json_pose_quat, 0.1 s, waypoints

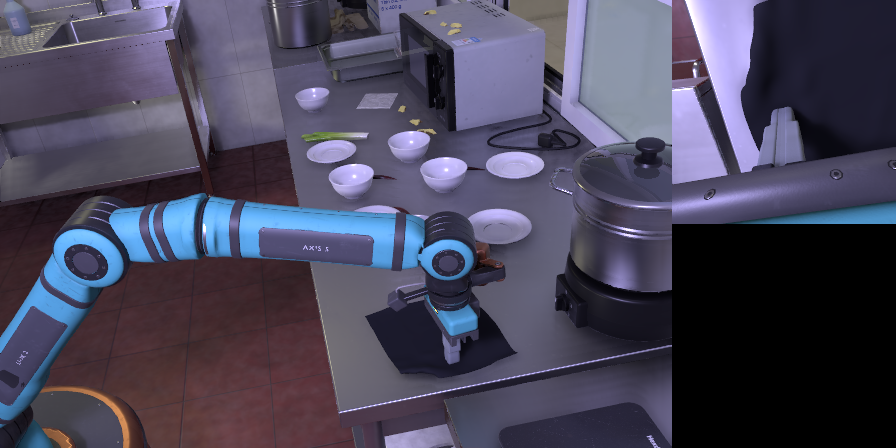R 878 489 13, 0 0 -100, -79 61 0, 0. Camera 1291 -222 800, -56 64 -52, 79 60 -13
{"arm": {"position": [0.878, 0.489, 0.013], "rotation": [0.001, 0.441, -0.898, -0.002], "gripper": 0.000}}

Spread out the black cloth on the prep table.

{"arm": {"position": [0.880, 0.486, 0.012], "rotation": [0.002, 0.454, -0.891, -0.002]}}
